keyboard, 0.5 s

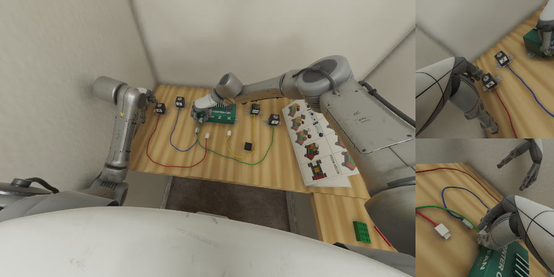R -34 622 495, -8 100 -2, -99 -8 -6, 9, tips 16 38 134, 26 63 136, 6 64 136, -11 47 60. L -263 541 486, 0 100 0, -17 0 -99, 104, tips 9 10 133, 25 -112 135, 6 -113 135, -11 -113 131. Camera 663, 0 85 53, 100 0 0

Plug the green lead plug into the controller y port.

R> d2 q4 x9 thumb 0 -2 1 index 1 1 0 L> a1
